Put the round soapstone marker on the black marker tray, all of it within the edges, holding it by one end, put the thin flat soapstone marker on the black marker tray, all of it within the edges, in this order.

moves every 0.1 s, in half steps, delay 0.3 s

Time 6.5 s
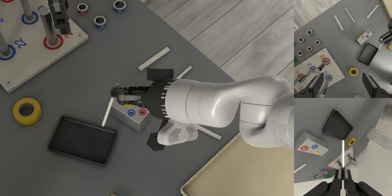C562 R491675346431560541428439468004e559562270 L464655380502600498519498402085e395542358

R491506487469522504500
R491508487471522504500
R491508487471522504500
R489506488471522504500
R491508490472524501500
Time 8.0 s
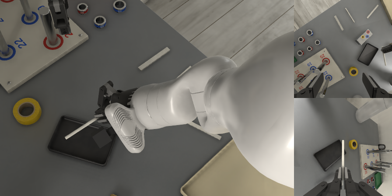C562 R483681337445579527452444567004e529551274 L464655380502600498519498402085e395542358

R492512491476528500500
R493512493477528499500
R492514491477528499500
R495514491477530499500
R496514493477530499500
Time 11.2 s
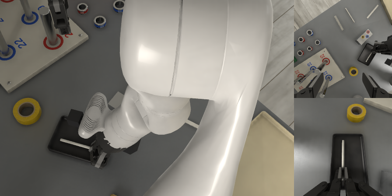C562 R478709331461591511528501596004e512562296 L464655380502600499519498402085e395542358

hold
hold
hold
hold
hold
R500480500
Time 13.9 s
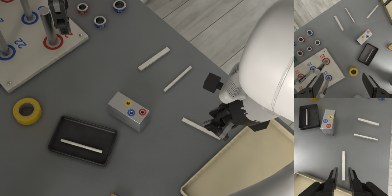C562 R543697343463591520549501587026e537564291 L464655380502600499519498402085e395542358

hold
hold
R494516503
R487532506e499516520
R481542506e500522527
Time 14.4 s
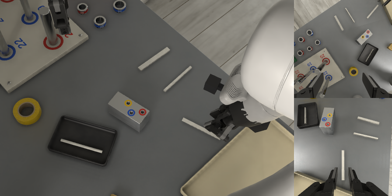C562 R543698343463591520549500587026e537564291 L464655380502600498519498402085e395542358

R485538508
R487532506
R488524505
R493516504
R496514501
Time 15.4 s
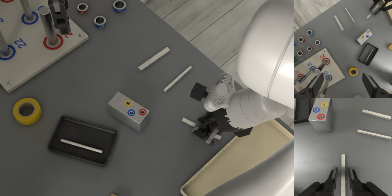C562 R538710346463591520549500587026e538571298 L464655380502600499519498402085e395542358

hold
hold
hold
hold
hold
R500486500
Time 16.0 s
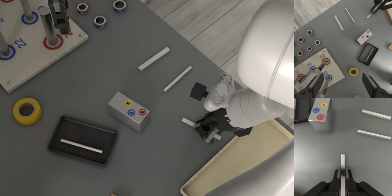C562 R538710346463591520549500587007e538571298 L464655380502600499519498402085e395542358

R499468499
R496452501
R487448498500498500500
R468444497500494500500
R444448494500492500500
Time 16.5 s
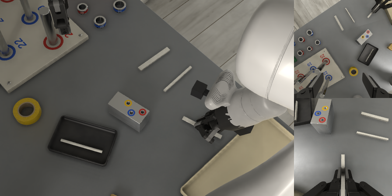C562 R538707346464591521549500587008e537569296 L464655380502600498519498402085e395542358

R420462491500490500500
R407478489499490499500
R399492489497490500500
R397496490500490500500
R399498489500490500500
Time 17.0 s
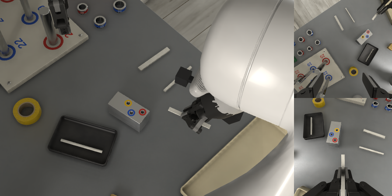C562 R527693345463591519544499590007e527560289 L464655380502600498519498402085e395542358

R396496489500490500500
R399496489500490500500
R401498489501490501500
R409504488501492501500
R418506490500494500500
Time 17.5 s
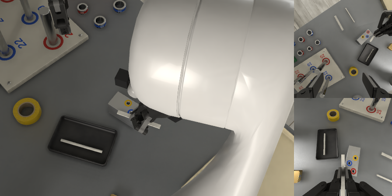C562 R495692342461591514535500594007e511555287 L464655380502600498519498402085e395542358

R434512492500494500500
R451520496
R470522497
R485520498
R494512500
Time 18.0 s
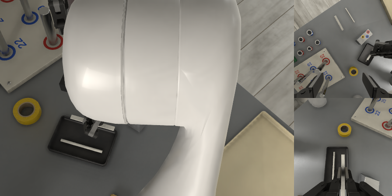C562 R475693341460591512529500596007e503555287 L464655380502600498519498402085e395542358

R499506499
hold
hold
hold
R500514500
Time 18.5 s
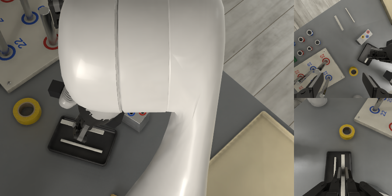C562 R470697340460591512528500596007e502557290 L464655380502600499519498402085e395542358

R501530501
R501538499
R503534500
R500530497
R501522499
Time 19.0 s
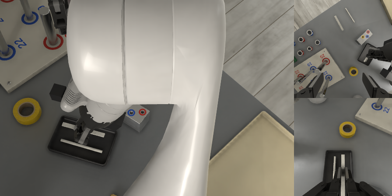C562 R470703340460591512528500596007e504560294 L464655380502600499519498402085e395542358

R501514501
R500512500
hold
R499502501
hold
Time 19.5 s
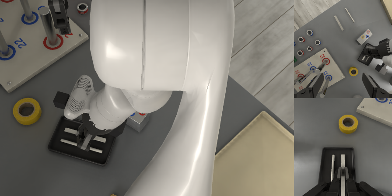C562 R470709340460591512528500596007e506564299 L464655380502600499519498402085e395542358

R500500500
R500500500500500500512
hold
hold
hold
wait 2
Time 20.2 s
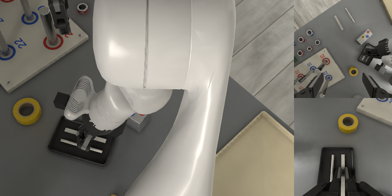C562 R470709340460591512528500596011e506564299 L464655380502600499519498402085e395542358

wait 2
R500484500
R500468500
R501452501
R506446497
R511432498
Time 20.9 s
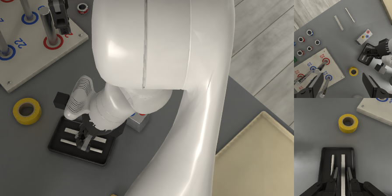C562 R470706340460591512529500596019e505562296 L464655380502600498519498402085e395542358

R517424495
R524418494
R530420492
R526434493
R519454497
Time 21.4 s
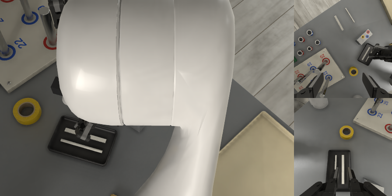C562 R473689339460591513529499596019e503551281 L464655380502600498519498402085e395542358

R511478498
hold
hold
hold
hold
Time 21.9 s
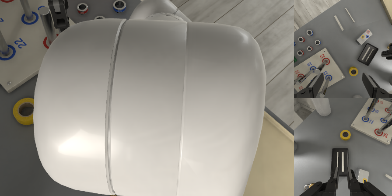C562 R479675338460591512529500596019e504547273 L464655380502600498519498402085e395542358

hold
hold
hold
hold
hold
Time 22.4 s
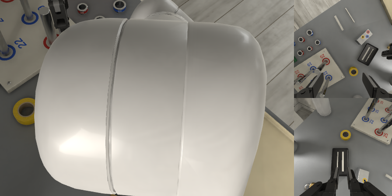C562 R479676338460591512528500596019e504547273 L464655380502600499519498402085e395542358

hold
hold
hold
hold
hold
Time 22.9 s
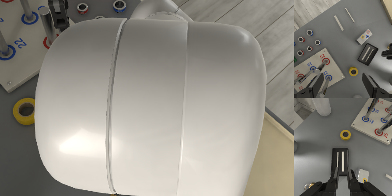C562 R479676338460591512528500596019e504547273 L464655380502600499519498402085e395542358

done
